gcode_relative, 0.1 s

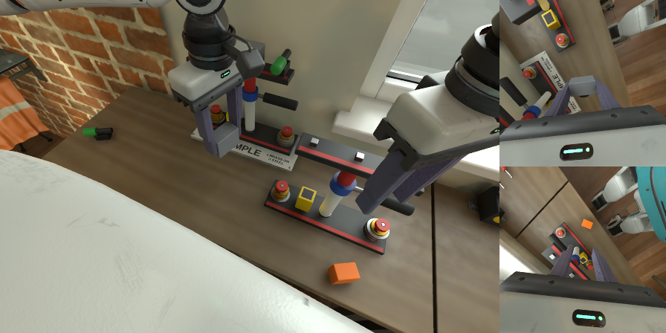R 351 -58 240, 0 1 -100, -71 70 0, 47. L 388 228 177, 1 0 -100, -97 24 -1, 57. Base. Head 28 54. Camera 135 34 514, 52 28 -81, 47 -88 0

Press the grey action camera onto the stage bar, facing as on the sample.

T1 G91 G1 X-6.6 Y-4.1 Z-9.6 A-0.1 B0.1 C-9.1 S46.7
T2 G91 G1 X3.4 Y-14.5 Z14.7 A0.3 B0.2 C9.5 S47.2
